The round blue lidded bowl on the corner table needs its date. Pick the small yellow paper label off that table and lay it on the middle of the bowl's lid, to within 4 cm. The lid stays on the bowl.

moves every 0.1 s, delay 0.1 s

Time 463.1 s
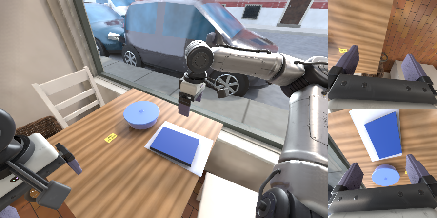C539 R523575349500600500442500418094e603542337 L441570278500600500442500418094e410536203

hold
B500500505
B500500516
B500500532
B500500546
B500500558
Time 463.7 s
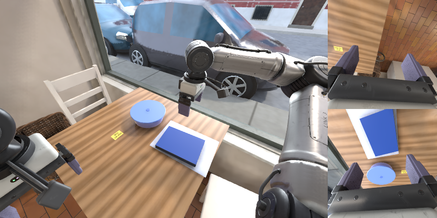C539 R523575349500600500442500418094e602542337 L441570278500600500442500418094e409536203

B500500566
B500500570
B500500570
B500500566
B500500558
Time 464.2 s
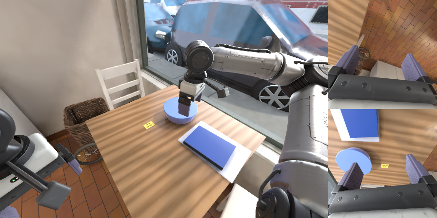C539 R523575349500600500442500418094e603542337 L441570278500600500442500418094e410536203

B500500547
B500500532
B500500516
hold
hold
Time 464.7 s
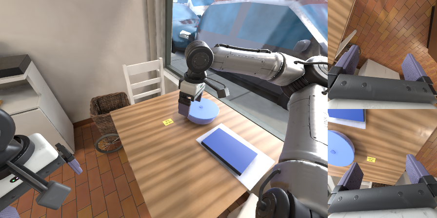C539 R523575349500600500442500418094e603542337 L441570278500600500442500418094e410536203

hold
hold
R499501501500500500460
R498504506500501500460
R495508514500503500460
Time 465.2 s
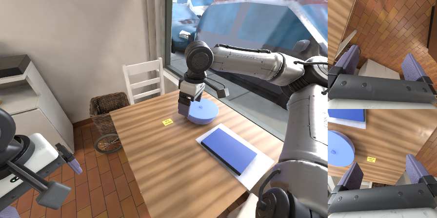C539 R522575350500600500442500419094e602542337 L441570278500600500442500418094e410536204

R490517526500505500500
R485527537500507500500
R483533540500508500460
R484535539501508500462
R485537537501508501500
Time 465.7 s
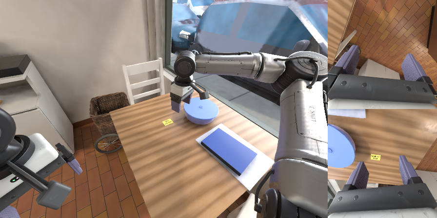C539 R515590368501600500432500426059e592539341 L441570278500600500442500418094e410536203

R486539535501509501500
R487541534501509500500
R487542533500508500500
R487543531500508501500
R488545529501509501500
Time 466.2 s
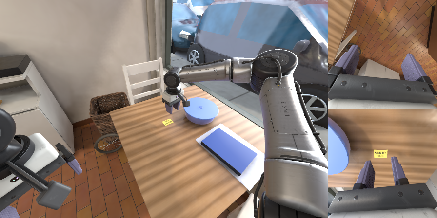C539 R509612386500600499421500438039e576541348 L441570278500600500442500418094e410536203

R489547526501508500500
R490548523500508500500
R493542517501507501500
R496534510501506501500
R498523505
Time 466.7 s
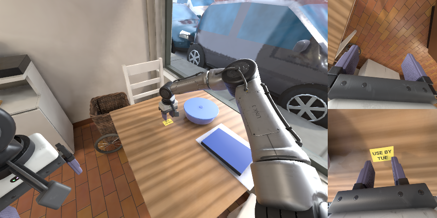C539 R505635397500600500414500450039e562550353 L441570278500600500442500418094e410536203

R499514502500502500500
R499506501
hold
hold
hold
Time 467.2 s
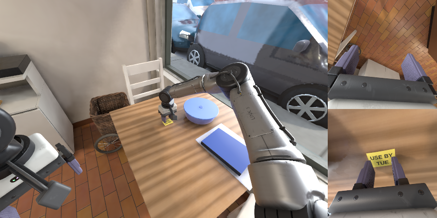C539 R504639398500600500413500451039e560552353 L441570278500600500442500418094e410536203

R501501499
R501503499
R501505498
R502506498
R502506499
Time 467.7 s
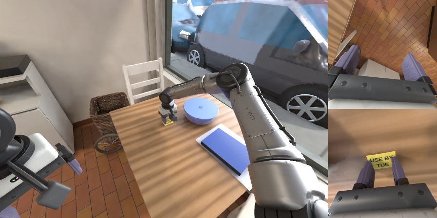C539 R505641397500600500413500451039e560553354 L441570278500600500442500418094e410536203

R501505500
R499505500
R499505500
R500500500
hold
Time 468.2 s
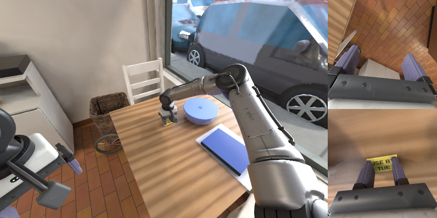C539 R505642397500600500413500451039e560553354 L441570278500600500442500418094e410536203

hold
hold
hold
hold
R500502500
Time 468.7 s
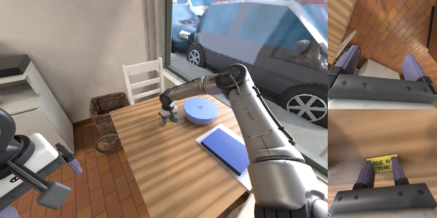C539 R505642397500600500413500451039e560553354 L441570278500600500442500418094e410536203

R500503500
hold
R501504499500500500490
R501505499500500500490
R501505499500500500490
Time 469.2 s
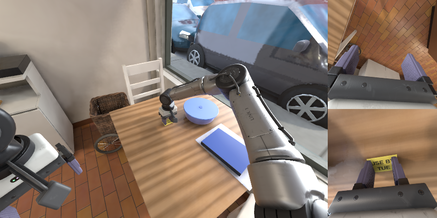C539 R505642397500600500413500451039e560553354 L441570278500600500442500418094e409536203

R501506499
hold
R501506498500500500490
R501505498500500500490
R501505498500500500490
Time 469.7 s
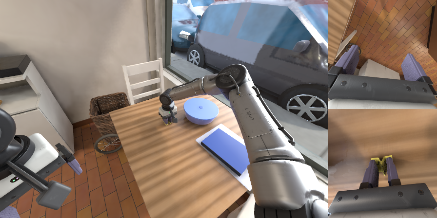C539 R505642397500600500413500451020e560554354 L441570278500600500442500418094e410536203

R501504498500500500490
R501504498500500500494
R501504498500500500495
hold
R502504499
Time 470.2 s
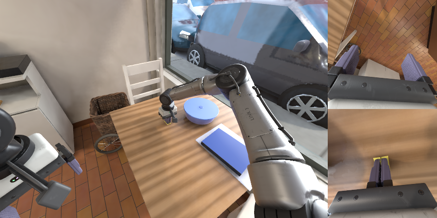C539 R504642397499600500413500451002e560553354 L441570278500600500442500418094e410536203

hold
R502499499
R503492499
R504479500
R506467502
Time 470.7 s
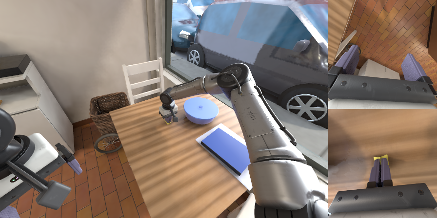C539 R506638397500600500413500451002e562551353 L441570278500600500442500418094e410536204

R513460503
R521459504
R529462505
R535467506
R540473507
